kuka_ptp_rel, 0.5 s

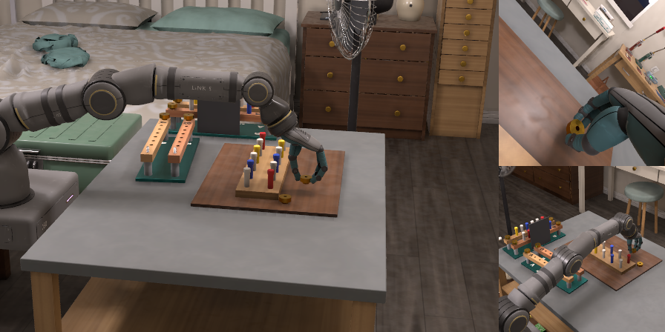R joints -2 64 9 28 -10 51 5, 723 61 43, -1 1 -100, 100 4 -1, 19, tips 13 24 104, 18 56 105, 3 55 105. Torso joints 365. Base. Camera 834 -1588 662, -13 93 -34, 99 15 2

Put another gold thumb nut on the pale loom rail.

PTP_REL {A1 10.78, A2 -16.96, A3 11.22, A4 25.23, A5 6.94, A6 -4.87, A7 -22.14}
GRIP(4.1)
